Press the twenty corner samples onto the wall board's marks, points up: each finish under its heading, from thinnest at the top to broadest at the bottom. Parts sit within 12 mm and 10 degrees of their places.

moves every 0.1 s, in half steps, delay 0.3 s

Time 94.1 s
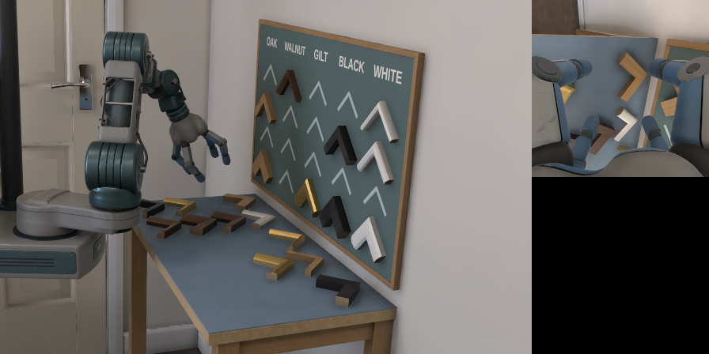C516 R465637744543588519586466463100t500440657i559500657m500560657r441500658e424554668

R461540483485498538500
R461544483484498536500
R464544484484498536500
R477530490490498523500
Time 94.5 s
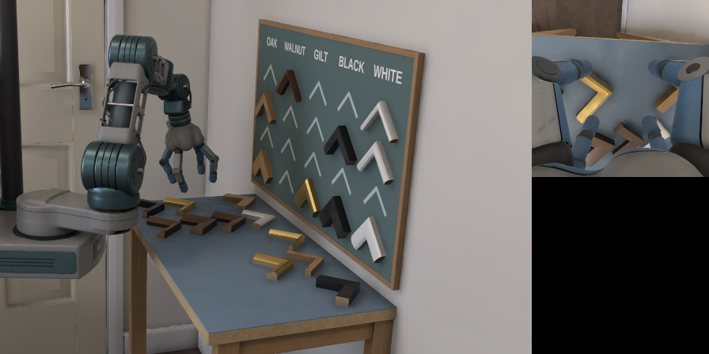C516 R454647740515599508594489468100t500440657i559500657m500560657r441500658e429556670

hold
hold
R503500501501500502500
hold
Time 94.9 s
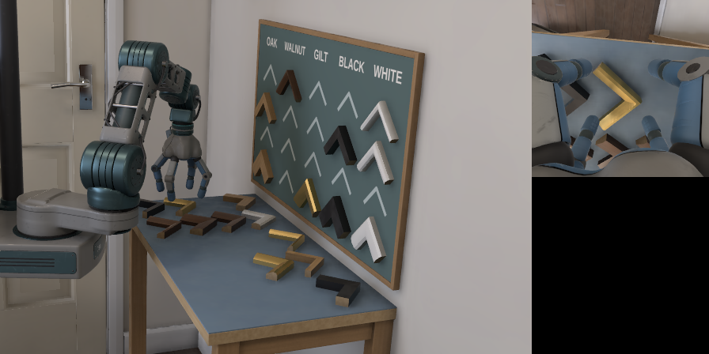C516 R449653738499600501595501469100t500440657i559500657m500560657r441500658e433559673

R500500500
R497506499
R497520499500502500500
R499530498
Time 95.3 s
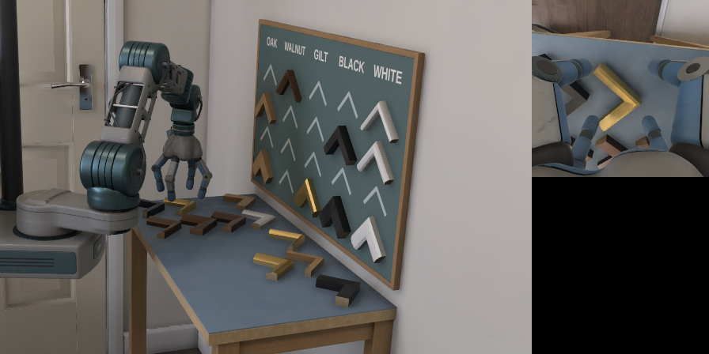C516 R449653738498600501595502469100t500440657i559500657m500560657r441500658e434559673

R500534500
R500526500
hold
hold
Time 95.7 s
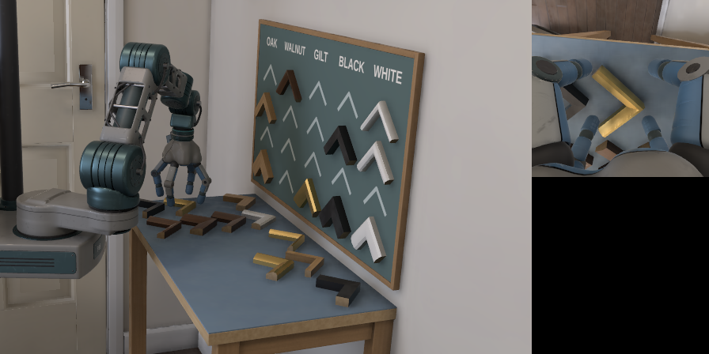C516 R449658738498600501595502469100t500440657i559500657m500560657r441500658e434560674

R500500500
hold
Rt500506501i494500500m500494500r506500500
R500500500498500501500t500512501i488500500m500488500r512500500
Rt500512500i488500500m500488500r512500500
Rt500501500i498500500m500498500r502500500
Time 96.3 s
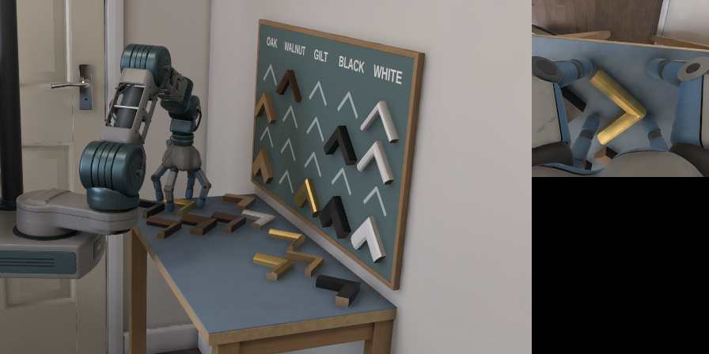C516 R449660738498600501595502469100t500440657i559500657m500560657r441500658e434561676

R500498500t500503499i496500499m500493499r504500499
Rt500507498i491500498m500487498r509500498
R500498500t500511498i487500497m500483497r513500497
R500486500t500510498
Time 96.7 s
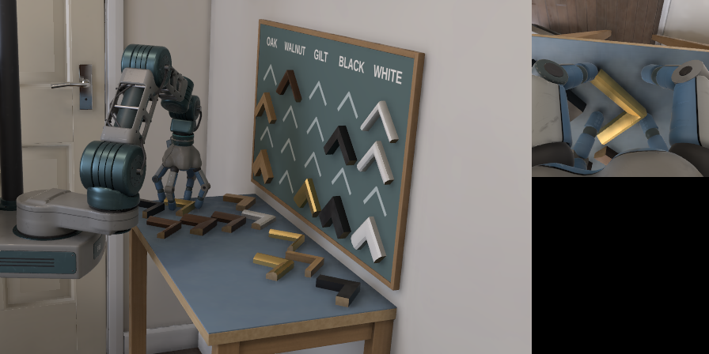C516 R449660738498600500595502469086t500448658i549500657m500554658r452500658e434561676

R503472497501500497500t500513498i490500498m500480496r510500498
R522460489507500486500i494500499
R545452478512502471500r504500499
R559448465514502464500
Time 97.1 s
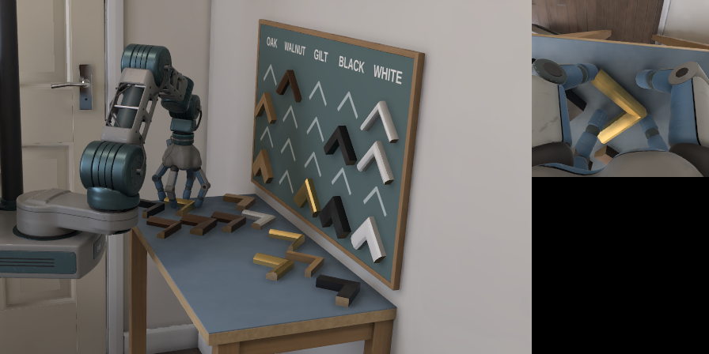C516 R449658738498600501595502469085t500449657i538500655m500553658r462500655e434560675

R565450459516502464500
R568452455516502464500
R569452451515502462500
R569452451515502462500
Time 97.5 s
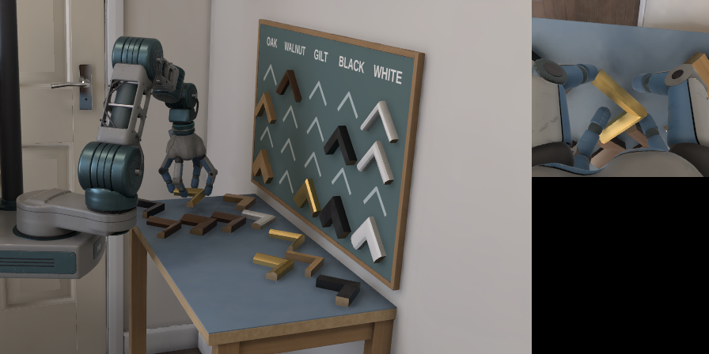C516 R457650734514599508594489468084t500449657i533500654m500553658r467500654e430555666

R568454449517502461500
R568452449517504463500
R568450449516504464500
R567450447516502464500
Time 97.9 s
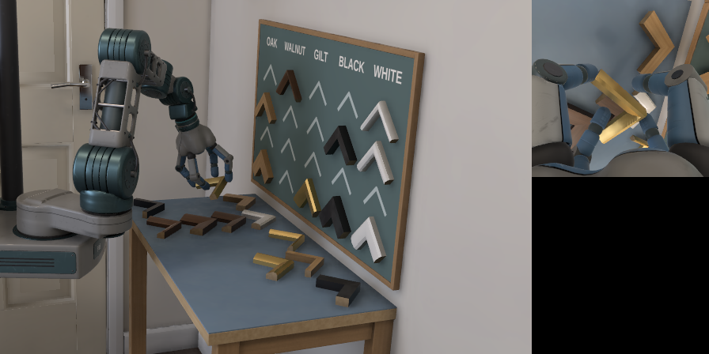C516 R472640725539590518588469464084t500449657i533500654m500553658r468500654e426550652

R565448446515502462500
R562446445515502462500
R561446448517502463500
R560446446517502463500
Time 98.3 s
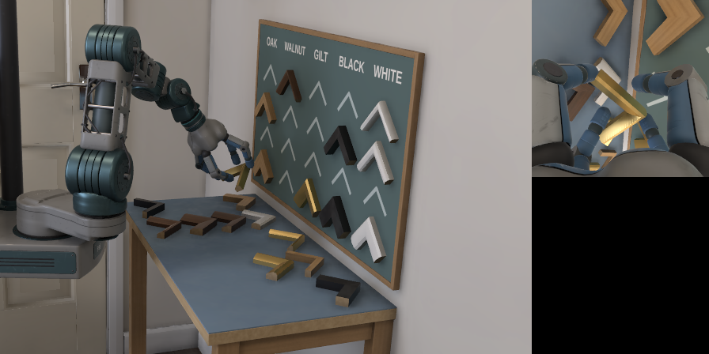C516 R489628713564572528575450457084t500449657i533500654m500553658r468500654e421548637

R559444444516502464500
R557444445516502464500
R556442447517502463500
R554442448517502463500
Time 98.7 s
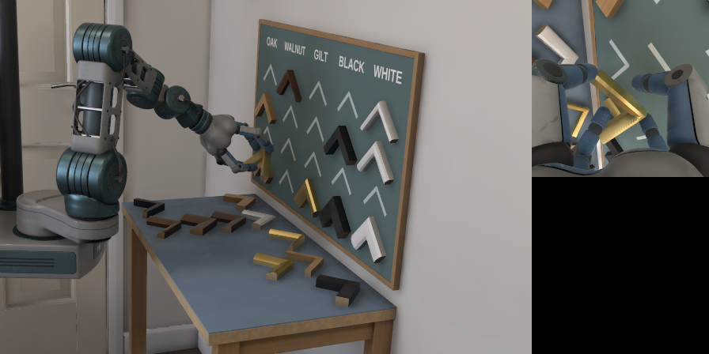C516 R500617703579552534562439450084t500449657i533500654m500553658r468500654e418547631

R556444452516502464500
R559446459516502464500
R556452469516502465500e523514521
R536470483511502478500
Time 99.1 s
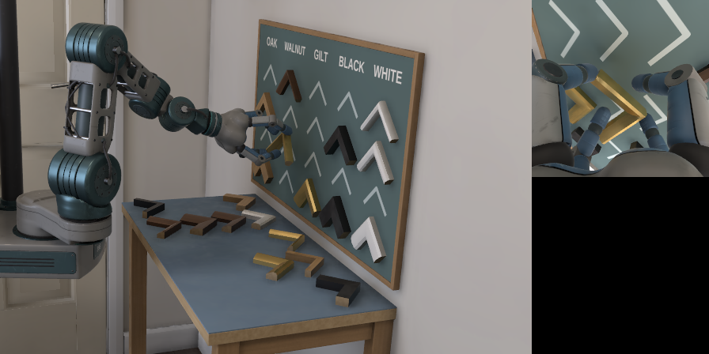C516 R512604692589525537544431442084t500449657i533500654m500553658r468500654e417547626

hold
R501498502501500497500
hold
hold
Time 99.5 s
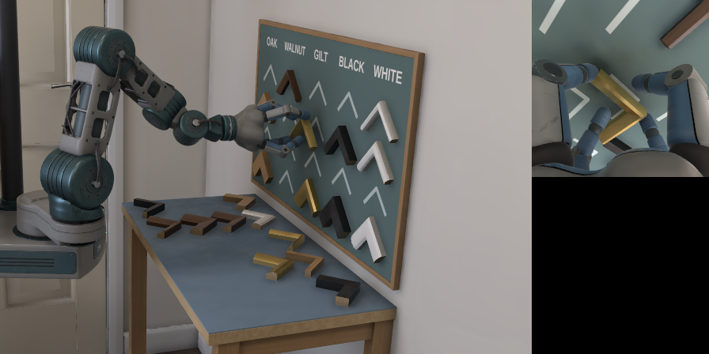C516 R523594685593501537527429435084t500449657i533500654m500553658r468500654e420549629

R516500507499502498500
R530500516499504498500
R533502517
R523500510
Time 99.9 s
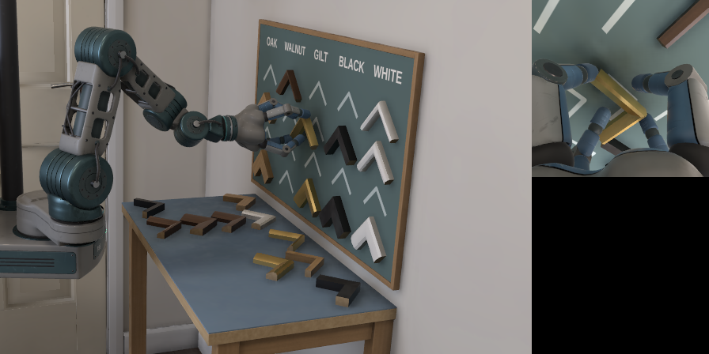C516 R523594685593500537527429434084t500449657i533500654m500553658r468500654e422549630

hold
hold
Rt500509499m500485498
R504500500t500503500m500495500
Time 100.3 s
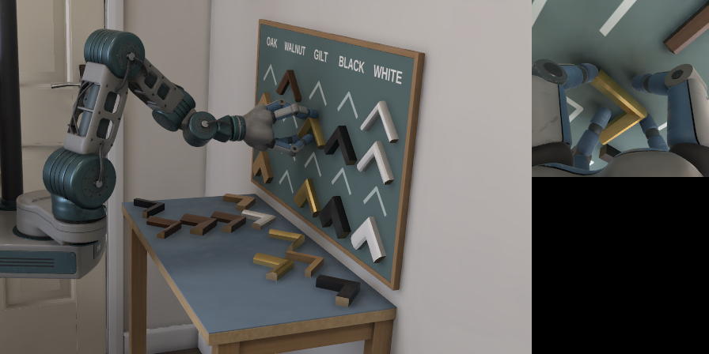C516 R528594687593500536525429434084t500449657i533500654m500553657r468500654e425550633

Rt500499500i501500500m500501500r499500500
R500500500t500497500i503500500m500503500r497500500
R484498493t500495500i506500501m500505500r494500501
R464502486499502503500t500488500i521500502m500511499r478500502
R448518489494500513500t500492500i521500503m500508500r478500503
R444538499487498527500t500498500i518500502m500502500r482500502
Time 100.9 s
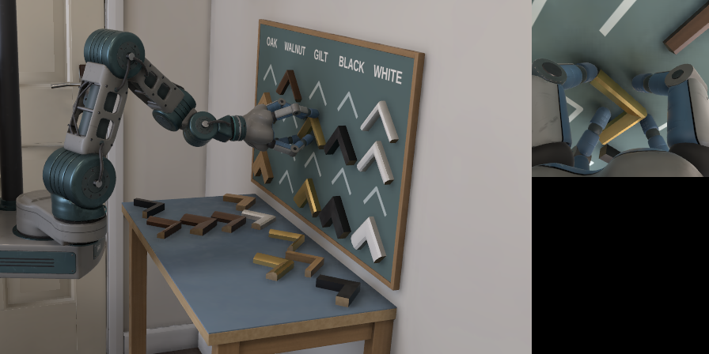C516 R528594687593500536525429434089t500447657i535500654m500555658r466500654e424550632

R449550508484498536500m500497500r491500501
R452554515485498538500i505500500r495500500
R456556520484498536500
R457556522484498536500
